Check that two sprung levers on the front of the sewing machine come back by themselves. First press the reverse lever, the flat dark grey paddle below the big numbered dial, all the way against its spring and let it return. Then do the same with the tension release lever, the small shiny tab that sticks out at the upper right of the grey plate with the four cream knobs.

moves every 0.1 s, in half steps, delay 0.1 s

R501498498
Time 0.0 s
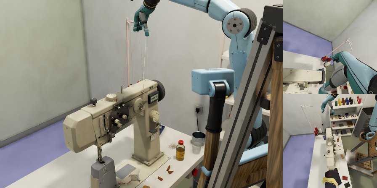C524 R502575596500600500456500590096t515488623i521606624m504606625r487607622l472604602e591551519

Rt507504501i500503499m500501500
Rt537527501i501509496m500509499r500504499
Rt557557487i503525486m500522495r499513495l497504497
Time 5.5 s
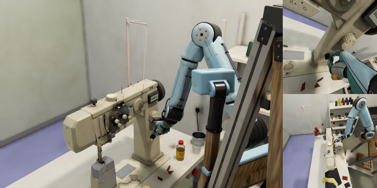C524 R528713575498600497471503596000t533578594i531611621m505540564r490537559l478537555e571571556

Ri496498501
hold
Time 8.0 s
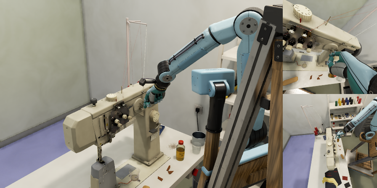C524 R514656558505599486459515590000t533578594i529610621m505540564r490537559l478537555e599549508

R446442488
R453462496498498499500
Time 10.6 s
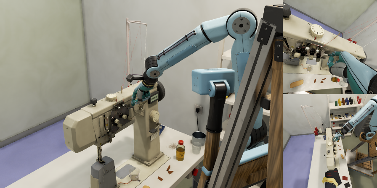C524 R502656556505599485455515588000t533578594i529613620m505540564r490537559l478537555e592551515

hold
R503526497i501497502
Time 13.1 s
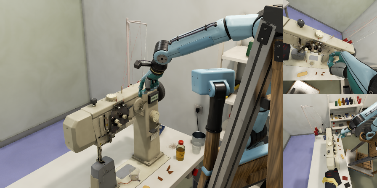C524 R511636541506598484456517588000t533578594i529610621m505540564r490537559l478537555e608549495

hold
Rt500499502
Rt499485515i498499501m500498511r500498504l501500501
Rt494456530i495497502m500510540r500499528l502496514
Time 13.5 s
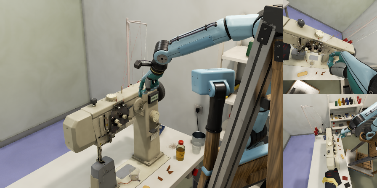C524 R511636541507598484456518588000t533577596i529610621m505540565r490537559l478537555e608549495

Rt488430528i493496503m499542557r497528558l500505539
Rt487434514i495495503m499565545r497564555l495539551
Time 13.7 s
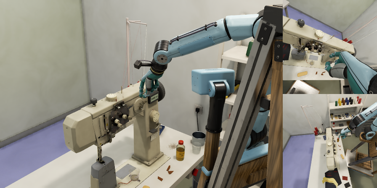C524 R511636541507598484456518588009t530550618i525608623m505541593r490533578l479533564e608549495

Rt488451499i497498501m499554519r498563531l494570530
Rr500538505l496555508
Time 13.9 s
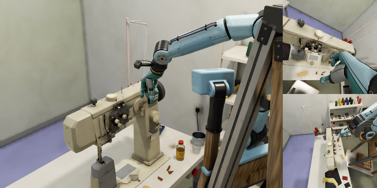C524 R511636541507598484456518588077t521505627i522605624m504589626r487578623l478558606e608549495

Rm500510499r500516498l496529494
Rr500509498l499509496
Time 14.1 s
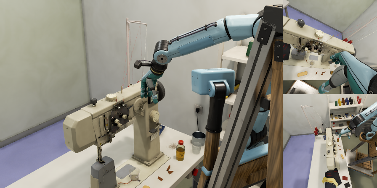C524 R511636541507598484456518588096t516489623i521606624m504604625r487601623l473600605e608549495

Rl499505497
Rt499499500
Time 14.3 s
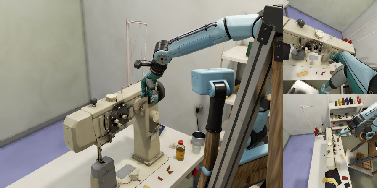C524 R511636541507598484456518588096t516488623i521606624m504606625r487605622l472602603e608549495

hold
hold
hold
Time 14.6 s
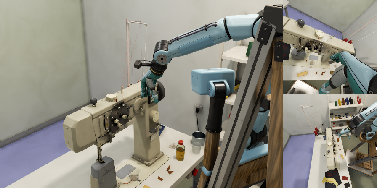C524 R511636541507598484456518588096t515487623i521606624m504606625r488607621l472601604e608549495

hold
hold
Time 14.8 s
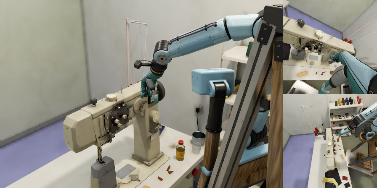C524 R511636541507598484456518588096t515488623i521606624m504606625r488607621l473601604e608549495

hold
hold
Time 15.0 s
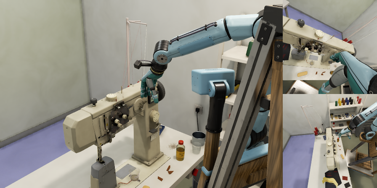C524 R511636541507598484456518588096t515488623i521606624m504606625r488607621l473601604e608549495

hold
hold
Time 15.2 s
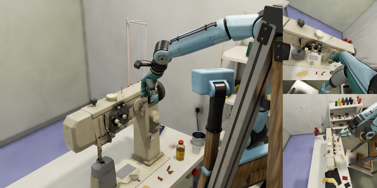C524 R511636541507598484456518588096t515488623i521606624m504606625r488607621l473601604e608549495

done
